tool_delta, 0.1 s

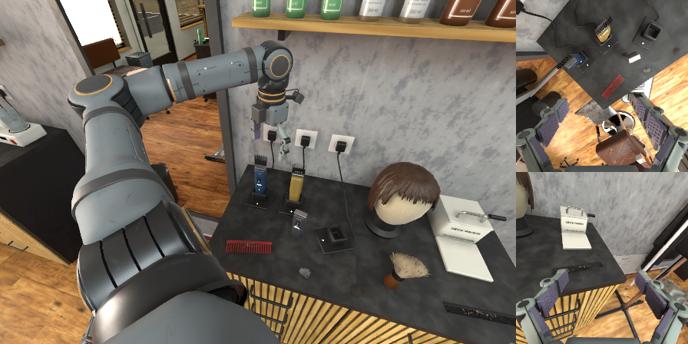R 581 569 54, 64 33 70, 77 -25 -59, 106. L 30 366 496, -1 100 1, 58 1 -82, 106. Camera 710, 0 68 74, 100 0 0

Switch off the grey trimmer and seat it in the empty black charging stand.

R500500500500500500500 L508512561506503498500
